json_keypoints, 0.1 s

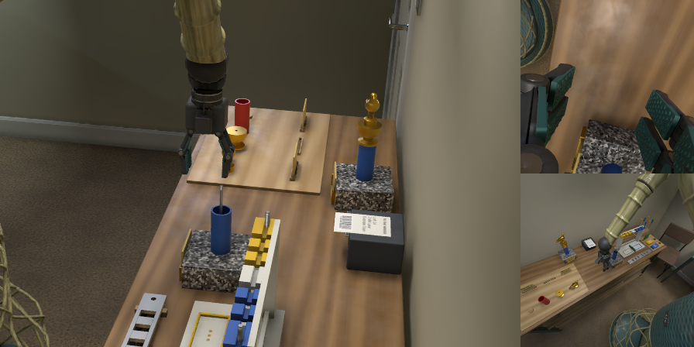R 603 -208 138, 0 -1 -100, 90 -43 0, 72. Camera 192 -1682 940, 30 83 -47, 95 -32 4
{"arm": {"points": [603.1, -206.4, 257.8, 561.1, -187.8, 137.8, 644.0, -227.7, 137.8]}}

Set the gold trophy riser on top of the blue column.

{"arm": {"points": [628.2, -161.6, 257.5, 584.7, -141.1, 137.5, 671.5, -183.0, 137.6]}}
